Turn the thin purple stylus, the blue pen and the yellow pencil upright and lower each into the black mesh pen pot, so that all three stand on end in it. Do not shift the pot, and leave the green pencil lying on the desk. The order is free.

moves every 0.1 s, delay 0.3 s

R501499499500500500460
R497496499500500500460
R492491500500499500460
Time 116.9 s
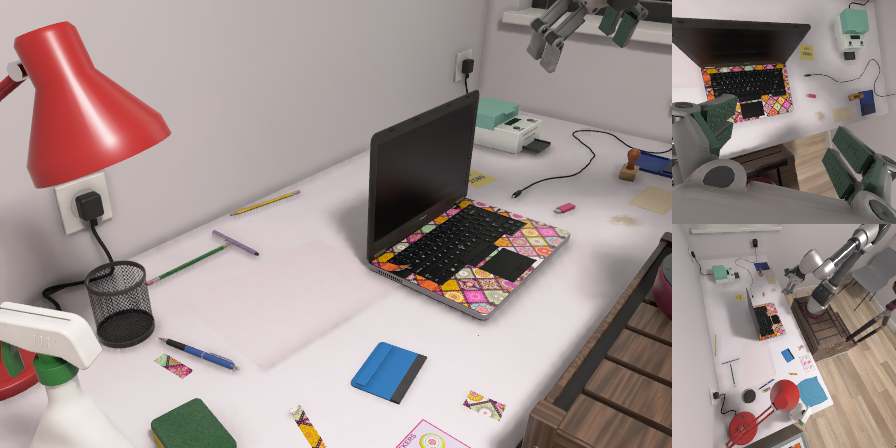C529 R586551460501590543591481537112

R482483502
R470476505500498501460
R456475508500497501460
R447478510500496501460
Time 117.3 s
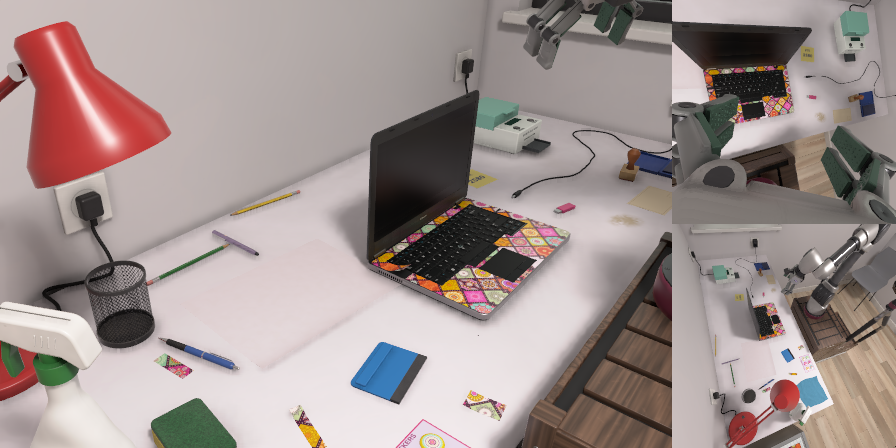C529 R584549460501590543591481538102

R442486511500495501460
R441492512500495502460
R440500512499494503462
R440506512499494503500
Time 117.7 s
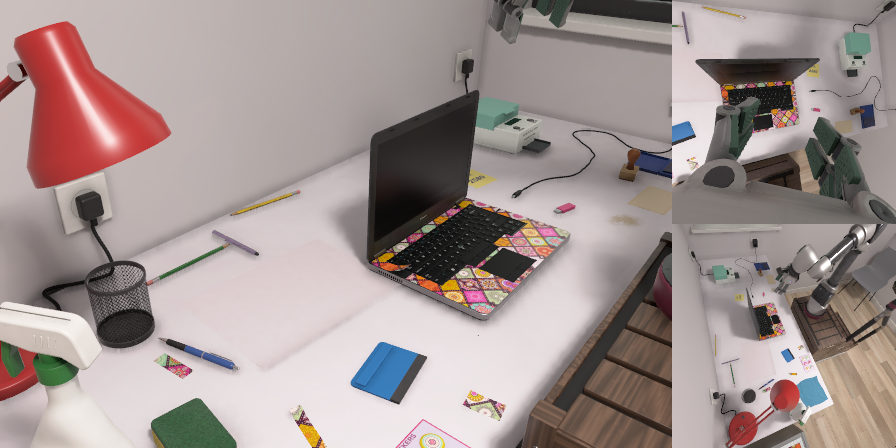C529 R566540464498590543589482542067

R441513512500494503500
R442518511500494503500
R444522510499493503500
R445526509499493503500
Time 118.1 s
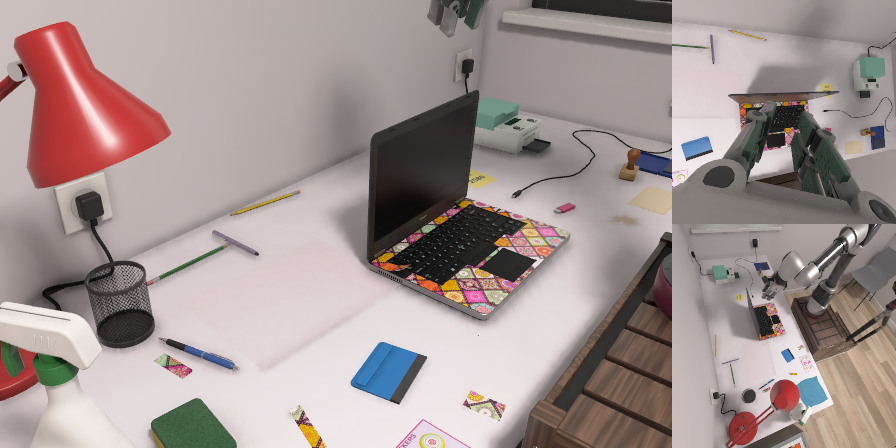C529 R541541470493591541586484548027

R448530508499493503500
R449534506499493503500
R452537505499493503500
R454540504498493503500
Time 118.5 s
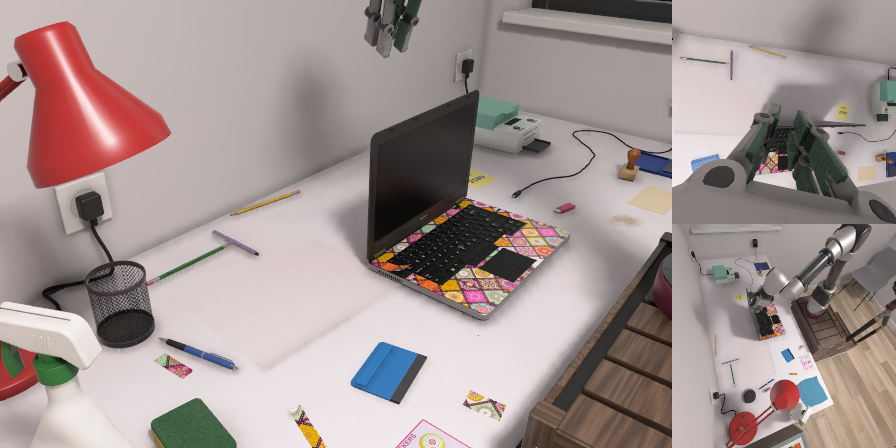C529 R518551475487591539582487556021

R456543503498493504500
R458545502498494504500
R461547501499494503500
R464548500499494503500
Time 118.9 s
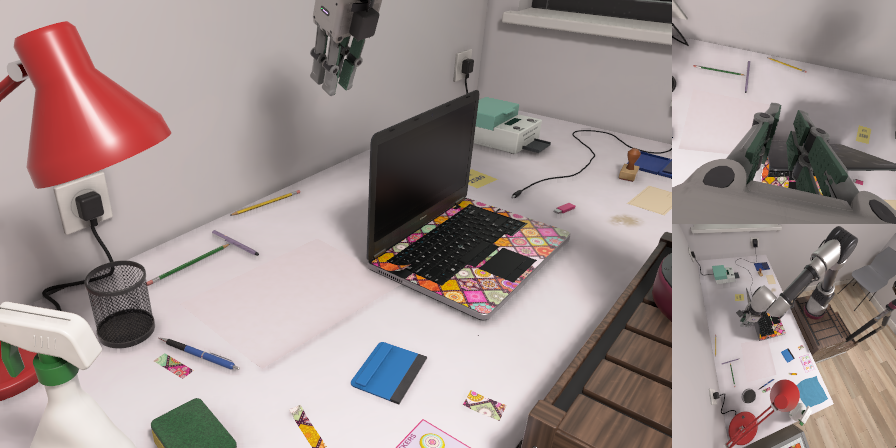C529 R499567477481592535577491564021

R466551498498494503500
R468552498498495503500
R470553498498495503500
R472554498499496503500
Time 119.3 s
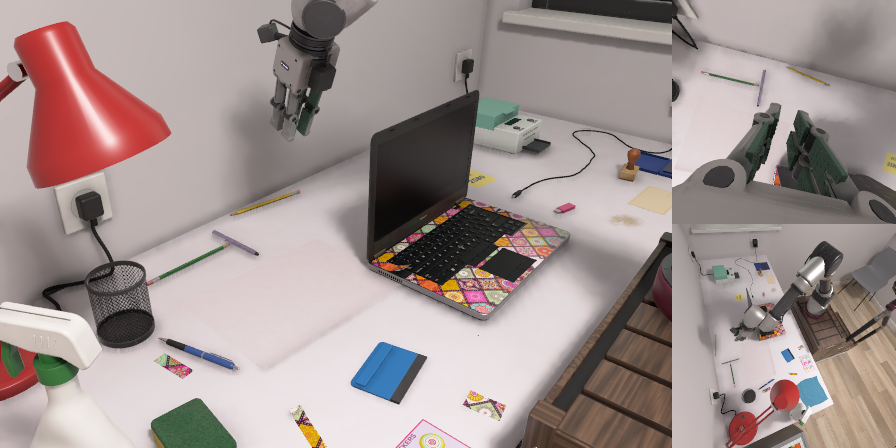C529 R483587478476592532572495570021

R475551498499497502500
R479547498499497502500
R485535499
R491524500
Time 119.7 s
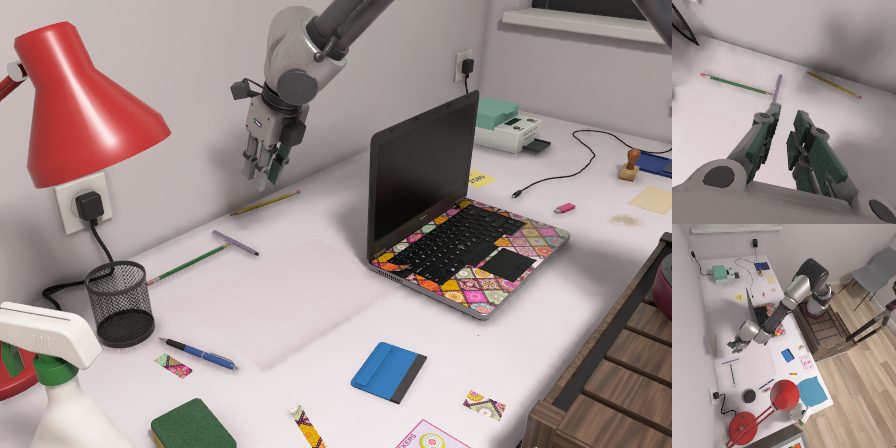C529 R470609478471592528568498574021

R495511500
hold
R501499500
hold
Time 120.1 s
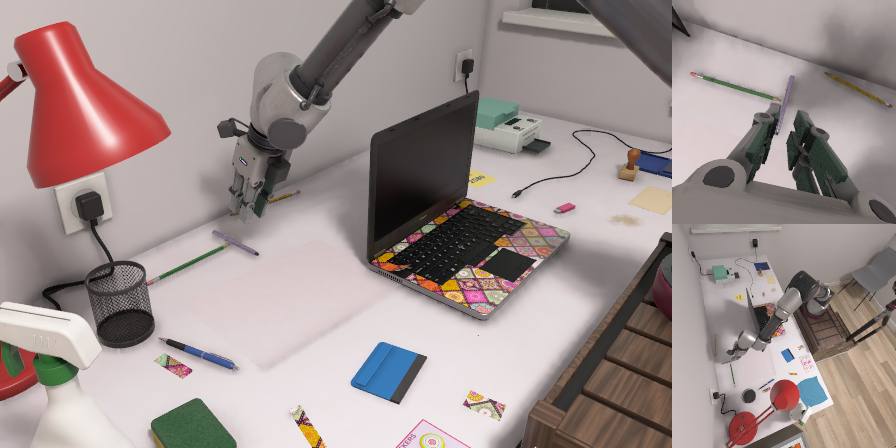C529 R464623478470591527566500575021

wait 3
R501497499
R502497499
hold
hold
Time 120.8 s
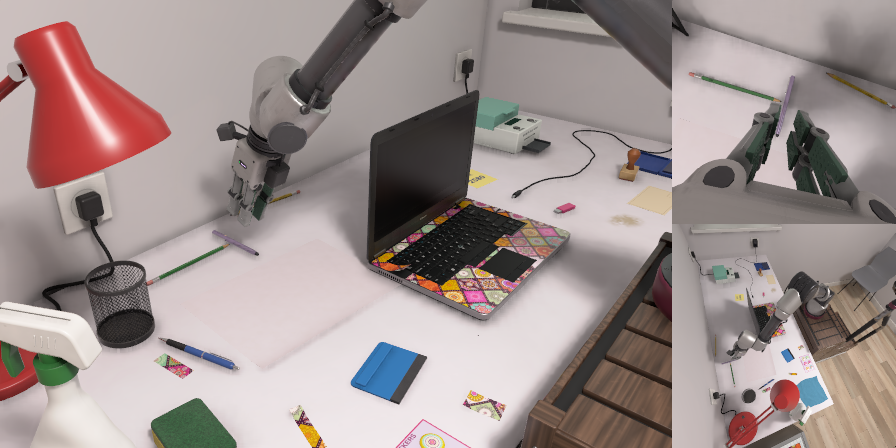C529 R464623478469591527566500575021

hold
R500504500
R500512500
R500522501
R500527501
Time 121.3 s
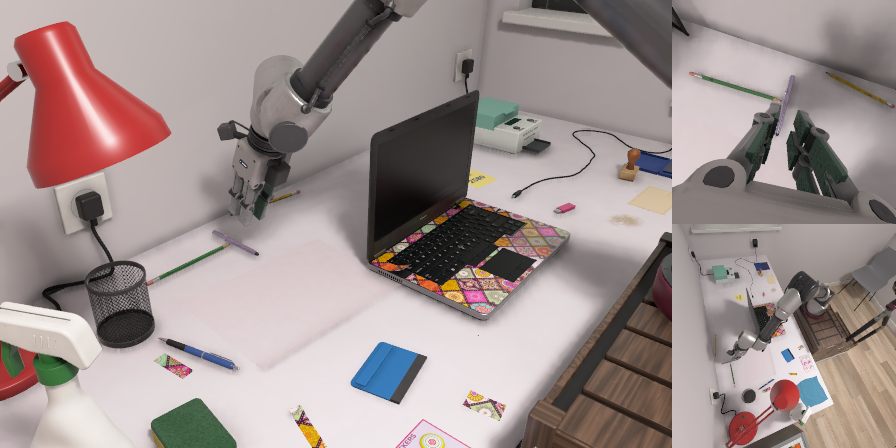C529 R464623478469591527566500575021

R500523500
R501515500
R501505500
hold
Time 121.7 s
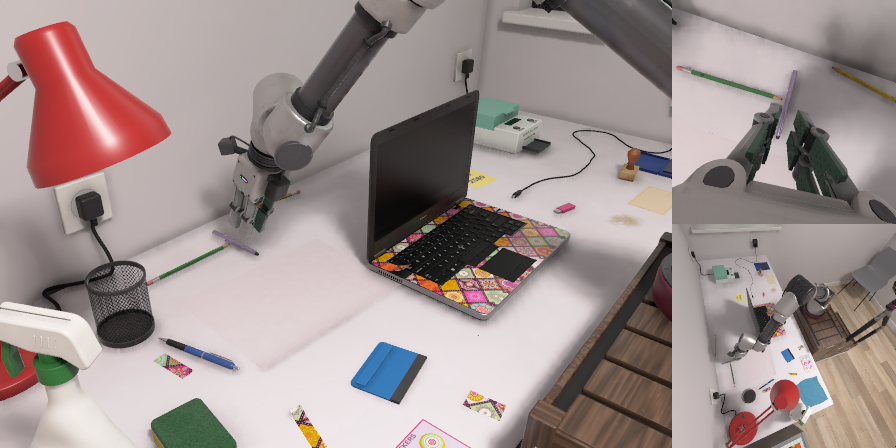C529 R464631478470591527566500575021

hold
hold
R499499501
R498500502
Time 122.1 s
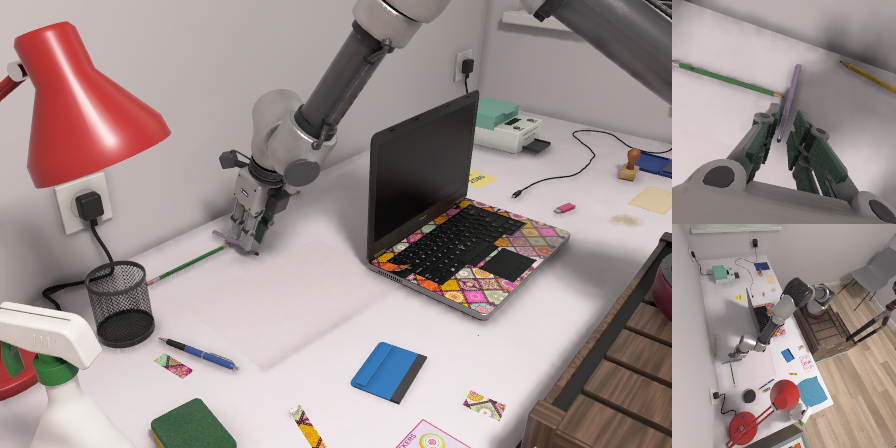C529 R464635478470591527566500575020

R497500503500499500500
R498501503
R499503502
R500504500
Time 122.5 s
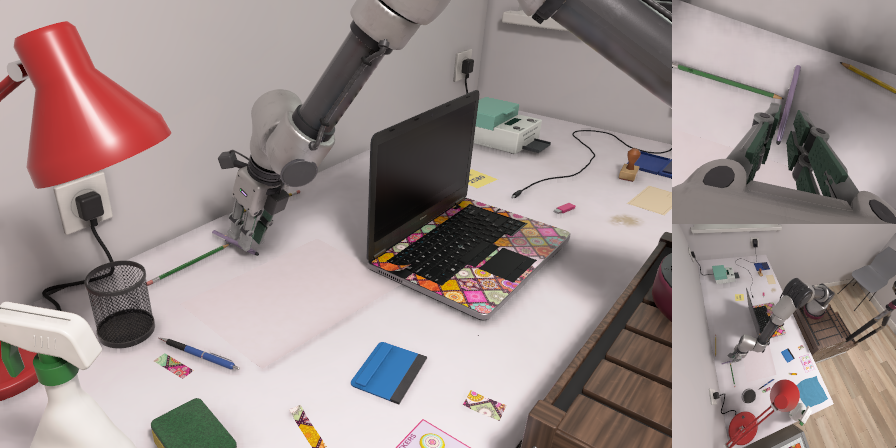C529 R463636479469591527566500575021

R501504499
R501504499
R501504500
R501503500
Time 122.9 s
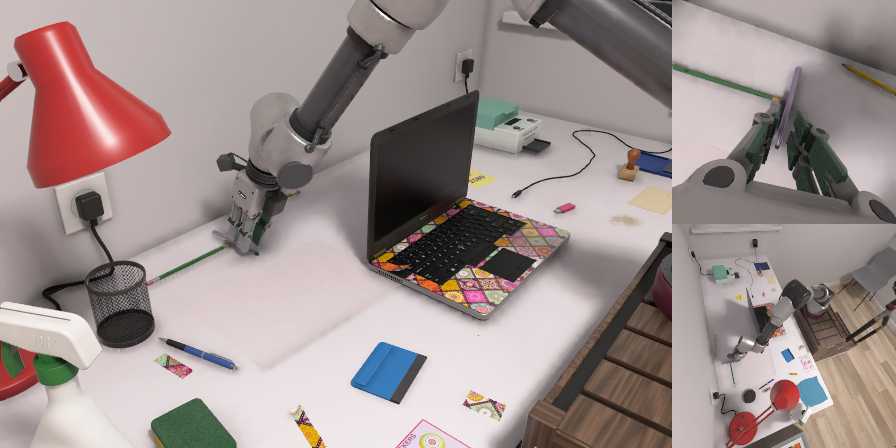C529 R462638479469591526565500576021

R501502500
R501502500
R501503500
R501503499
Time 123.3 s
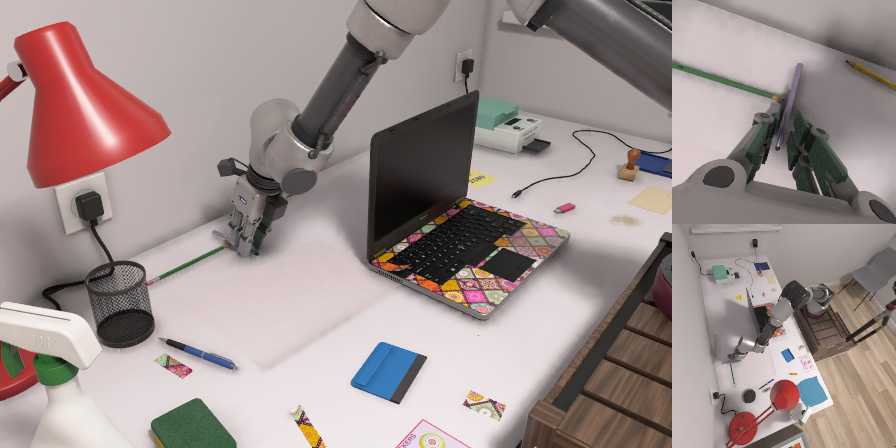C529 R463640479469592526565500576021

R501498499
hold
hold
R501499500
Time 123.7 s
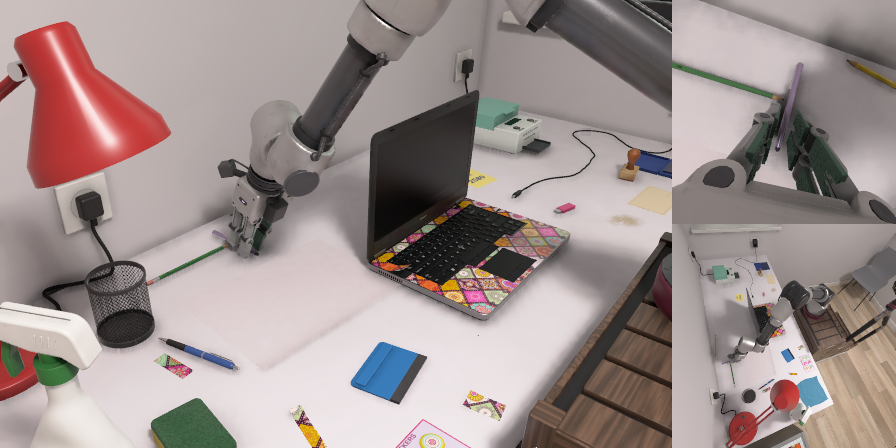C529 R463640479469591526565500576020

hold
hold
R501499500500500500479
hold
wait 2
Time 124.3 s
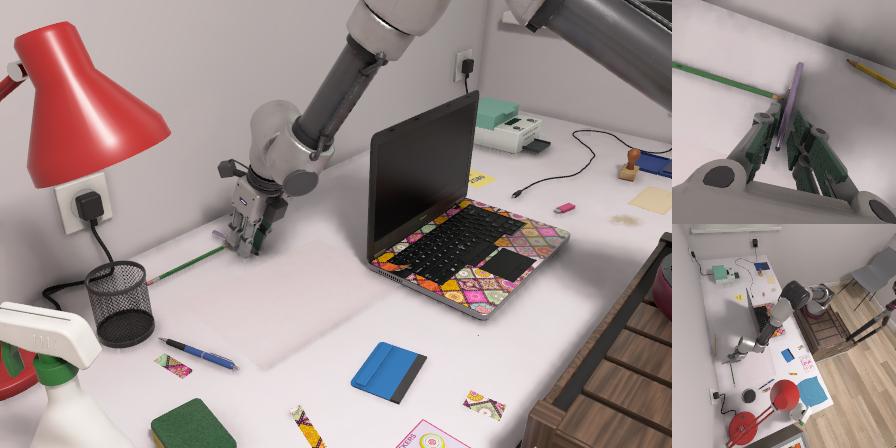C529 R463640479469591526565500576021

hold
hold
hold
hold
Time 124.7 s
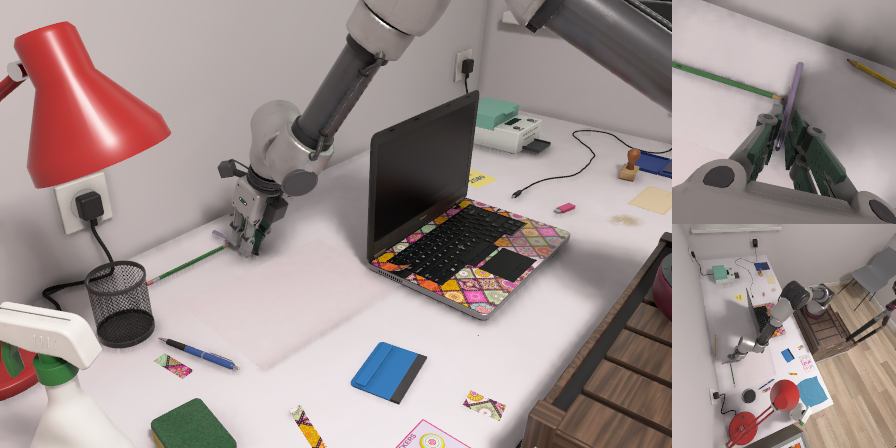C529 R463640479469592526565500576008

hold
R500494499
R500486498500501501500
R497473494498507503500
R494463489494514504500
R490458482490522507500
